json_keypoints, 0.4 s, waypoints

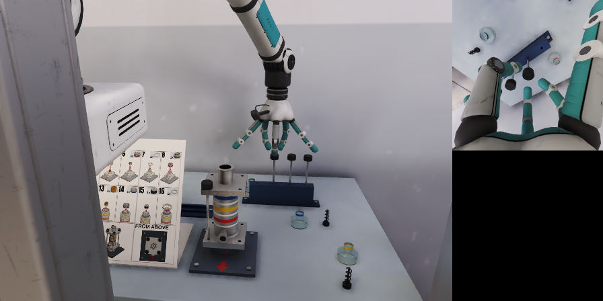R 645 -321 184, -1 1 -100, 100 -1 -1, 42, tips 0 -29 147, 113 -36 129, 17 24 147, -17 23 146, -112 -37 130. Base. Camera -326 -287 520, 94 11 -34, 11 -99 -1
{"arm": {"points": [646.0, -322.0, 303.9, 613.9, -320.5, 184.2, 675.8, -321.5, 183.6], "thumb": [0.0, -28.8, 146.9], "index": [113.0, -36.3, 129.1], "middle": [17.1, 23.5, 146.9], "ring": [-17.1, 23.4, 146.4], "little": [-112.1, -36.6, 129.8]}, "base": [0.0, 0.0, 0.000]}

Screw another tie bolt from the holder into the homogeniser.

{"arm": {"points": [647.0, -322.8, 280.7, 615.5, -322.2, 160.8, 677.6, -323.1, 160.5], "thumb": [0.0, -28.7, 147.3], "index": [112.2, -36.2, 129.5], "middle": [17.0, 24.0, 146.8], "ring": [-17.2, 23.4, 146.4], "little": [-113.3, -36.8, 128.4]}}
